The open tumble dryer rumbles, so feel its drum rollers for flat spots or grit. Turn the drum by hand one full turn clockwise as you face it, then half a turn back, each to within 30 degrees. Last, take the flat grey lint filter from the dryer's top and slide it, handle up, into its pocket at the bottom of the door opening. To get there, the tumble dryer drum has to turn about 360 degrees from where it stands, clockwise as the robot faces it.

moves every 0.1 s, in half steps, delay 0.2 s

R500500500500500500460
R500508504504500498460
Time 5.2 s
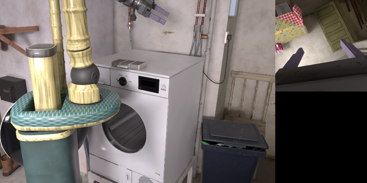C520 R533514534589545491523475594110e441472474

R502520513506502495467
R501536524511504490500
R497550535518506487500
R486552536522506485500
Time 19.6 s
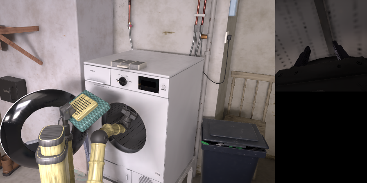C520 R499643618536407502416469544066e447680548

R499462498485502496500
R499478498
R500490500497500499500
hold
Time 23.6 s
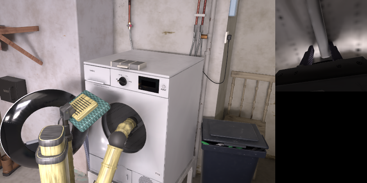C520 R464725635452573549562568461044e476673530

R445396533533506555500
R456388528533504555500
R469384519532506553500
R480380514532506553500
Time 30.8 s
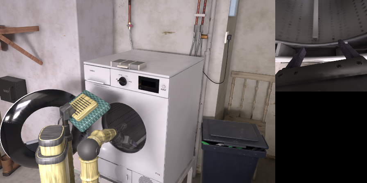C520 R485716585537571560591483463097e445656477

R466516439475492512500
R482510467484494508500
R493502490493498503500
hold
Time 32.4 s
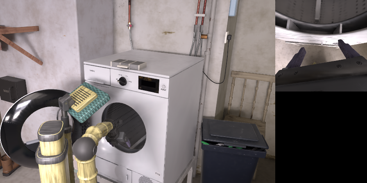C520 R478704571528583549595484472097e445645467

R500458500e500460500
R500462500e500460500
R500460500e500460500
R500460500e500460500
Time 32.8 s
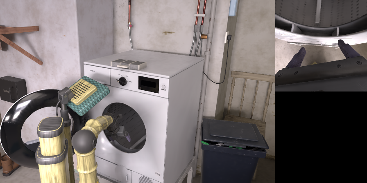C520 R478695571528583549595484472097e445636467

R500460500e500460500
R500462500e500460500
R500460500e500460500
R500462500e500460500
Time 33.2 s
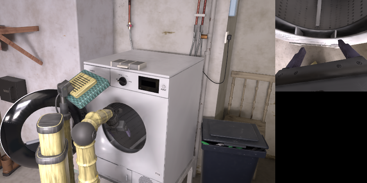C520 R478686571528583549595484472097e445627467

R500462500e500460500
R500460500e500460500
R499458498e499460498
R499458498e499460498
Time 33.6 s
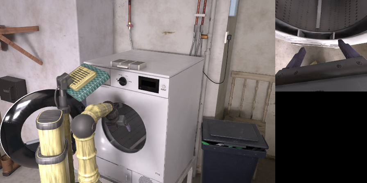C520 R478677572528583549595484472097e445618467

R500460500e500460500
R501462502e501460502
R500460500e500460500
R500464500e500460500
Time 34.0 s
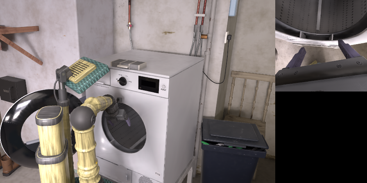C520 R478667571528583549595484472097e445607467

R500470500e501460502
R500482500e499470503
hold
R498496501
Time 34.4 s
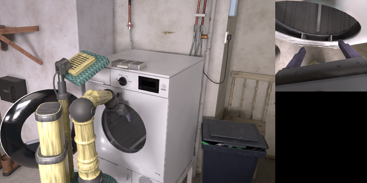C520 R478661571528583549595484472097e445599468

hold
hold
hold
hold
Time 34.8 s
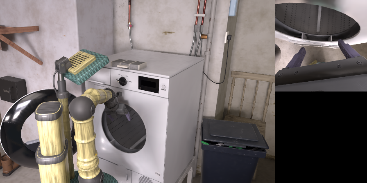C520 R477661572528583549595484472097e445599468

R502492499e502492499
R502482499e502482499
R500472500e500472500
R498464501e500464500
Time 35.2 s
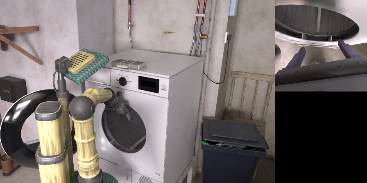C520 R478659571528583549595484472097e445597468

R498456501e500460500
R500448500e499460498
R500452500e499460498
R499458498e500460500
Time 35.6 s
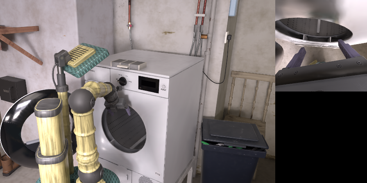C520 R478649572528583549595484472097e445589467

R500460500e500460500
R500462500e500460500
R500462500e500460500
R500458500e500460500
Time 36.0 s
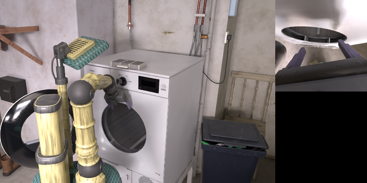C520 R478640572528583549595484472097e445580467

R500460500e500460500
R500458500e500460500
R500460500e500460500
R500462500e500460500
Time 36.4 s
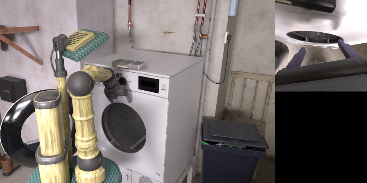C520 R478632572528583549595484472097e445573467

R500460500e500460500
R500458500e499460498
R499458498e499460498
R500460500e500460500
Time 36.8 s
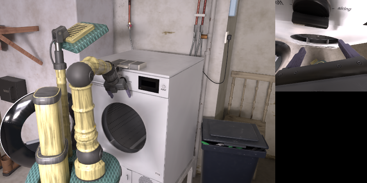C520 R478622572528583549595484472097e445562467

R500462500e500460500
R500462500e500460500
R500460500e500460500
R500460500e500460500
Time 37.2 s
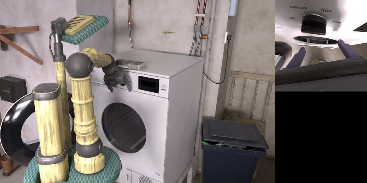C520 R478614572528583549595484472097e445555467

R500460500e500460500
R500464500e500460500
R500474500e501460502
R500484500e501472502
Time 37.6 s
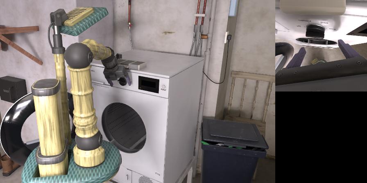C520 R478606572528583549595484472097e445546467

hold
hold
hold
hold
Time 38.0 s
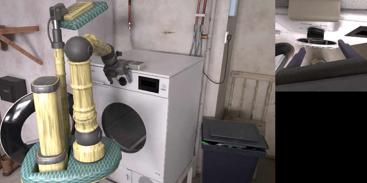C520 R478603571528583549595484472097e445541468

hold
R506472499502506508500
R517444498503512516500
R535418494508518521500
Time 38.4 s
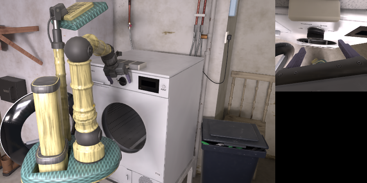C520 R478601572527583549595487470097e445541468

R545404501515520517500
R530412530527516505500
R505434557534510492500
R482462560525508488500
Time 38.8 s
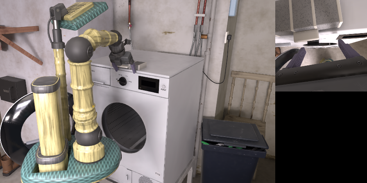C520 R485584572524581553591500459097e446541467

R472480543513506489500
R480492523
hold
hold
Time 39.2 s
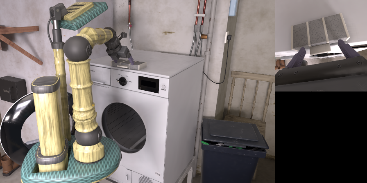C520 R481576583532571563589501454097e444540470

hold
R496506497499500498500
R495514498499502498494
R496522500
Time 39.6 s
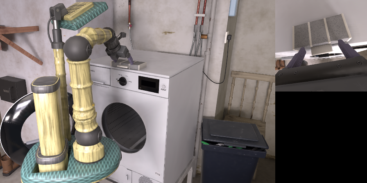C520 R481577583532570563589500454097e444540470

R498526501498500501493
R501522502
R501514502500500500500
R500506500
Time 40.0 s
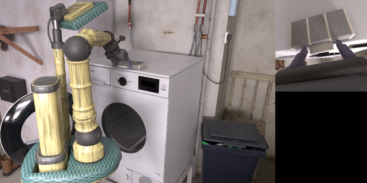C520 R481582583533571562589500454086e443540470

hold
hold
R500498500500500500492
hold
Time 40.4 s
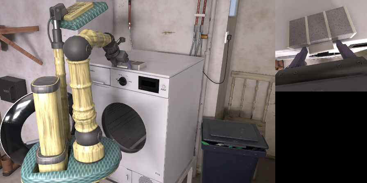C520 R481583583533571563589500454086e443540470

R500500500500500500492
hold
R500500500500500500492
hold
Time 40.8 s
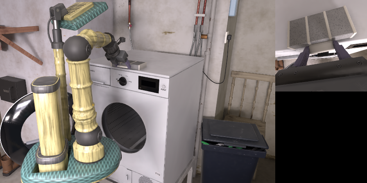C520 R481583583533571563589500454070e443540470

R499498498500500500492
R499488498
R496478497
R496474497
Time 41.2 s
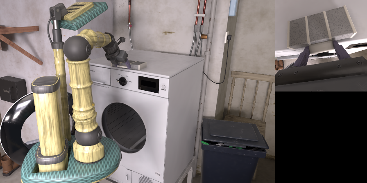C520 R481582583533571562589500454069e443540470

R497476495
R499484498
hold
R500498500
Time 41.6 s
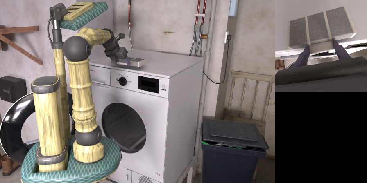C520 R480577582533571562589500454069e443541470

hold
hold
hold
R504502500498494501500
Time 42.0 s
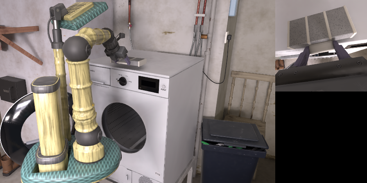C520 R480577582533571562589500454069e443541470

R511504499497486504500
R519506502497476504500
R520504506497468504500
R518496509495464503500
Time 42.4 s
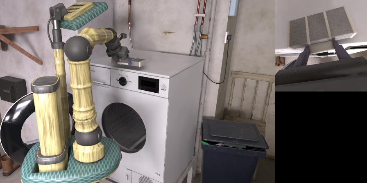C520 R482578582525573564593501463069e445540470

R513490509494462501500
R506488508493458499500
R501486506495454498500
R495484503498452496500
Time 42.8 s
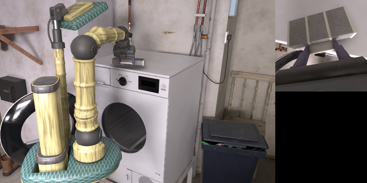C520 R485577584507576565599501488069e449540474

R488486497503448496500
R480488490506446495500
R474492484510444493500e510500506
R471498476513442489500e510500497
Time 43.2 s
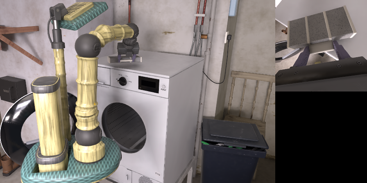C520 R484574584484576563597498526069e451540481

R466504470515442486500e506502490
R461512461516442483500e507502477
R455520453519440480500e509502464
R453530449519442475500e507504454
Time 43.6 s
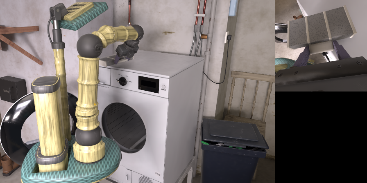C520 R475575577462573558571483568069e453540479

R454544447519444471500e501506451
R460570455514450464500e501506457
R470596466506456457500e503504470
R482612482501466455500e500502487
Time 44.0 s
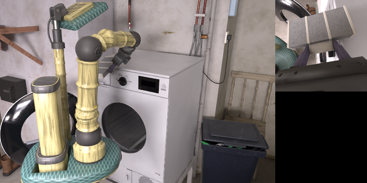C520 R466586566456575550531461586069e454541469

R495618494500474453500e499500503
R507620501500480453500
R513620505498484454500
R520620510499484456500
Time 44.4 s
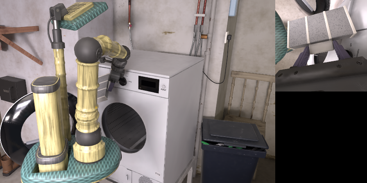C520 R464612564475587542496456590069e454541468

R523616516498484459500
R525614519497484461500
R525614524498482463500
R524612531497482466500
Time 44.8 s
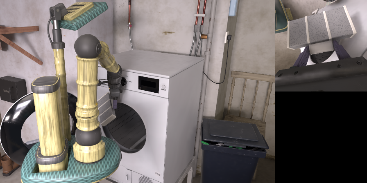C520 R468636567497592539474461589069e452540478

R524612535497482466500
R523608538499478465500
R518602538501474466500
R516596539506468466500e497560637
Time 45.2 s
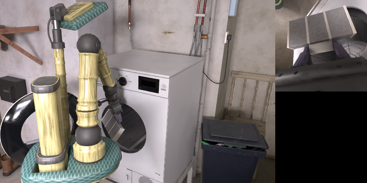C520 R474664575518590538449475582069e446544514

R516592543508464465500
R523580551507464463500
R523566558507464463500e462590610
R520542546505472473500e465568575
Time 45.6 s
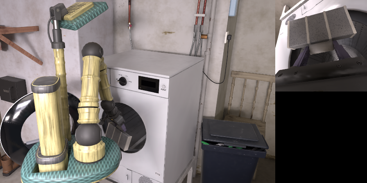C520 R477682583529583547427487567069e445555537

R515520531503484483500
R508506516501492493500
R503502505
hold
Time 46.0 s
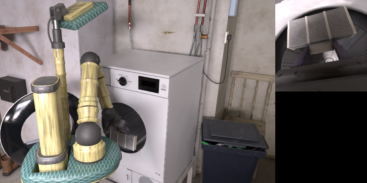C520 R480690592534576555415500552069e439570554

hold
R509500509506502495500
R517506516514502491500
R512526512510500493500
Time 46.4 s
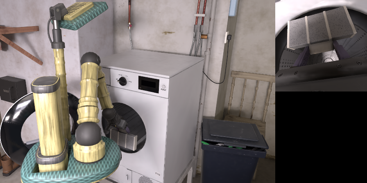C520 R481690592534576556415500552069e439570554

R506544504505500496500
R503552501
R500554500
R500552500
